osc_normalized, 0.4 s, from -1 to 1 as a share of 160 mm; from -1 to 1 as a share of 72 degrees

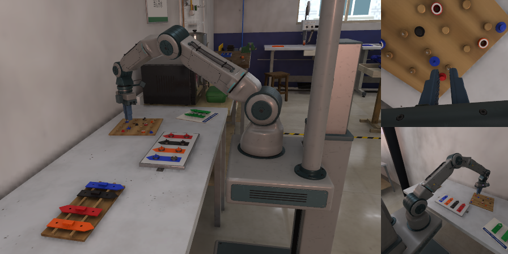R 656 -238 74, -1 1 -100, -78 63 1, 14. Base. Camera 127 945 499, 18 -92 -36, -98 -18 -3

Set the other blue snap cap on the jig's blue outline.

[0.056, -0.066, -0.015, 0.000, 0.000, 0.000, 0.74, 0.000, 0.000, 0.000]
